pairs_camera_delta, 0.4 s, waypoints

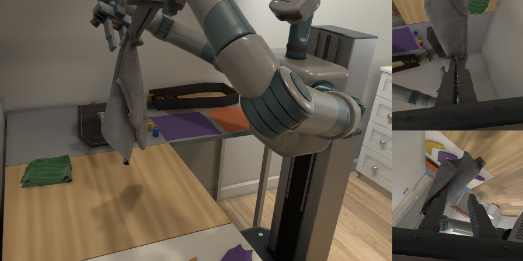R -237 -252 1147, 25 83 -50, 69 21 69, 40. L -148 -242 897, -46 36 81, -85 7 -52, 4. Base. Camera 1423, 6 -91 -42

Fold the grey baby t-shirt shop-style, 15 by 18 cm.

R: position x=+2 y=+25 z=+23 rotation rx=-4.1 ry=+15.7 rz=-9.1 | L: position x=-1 y=-13 z=-3 rotation rx=+0.4 ry=+0.0 rz=+0.1 grip=-4 | base forward=+0 left=+0 turn_left=+0.0
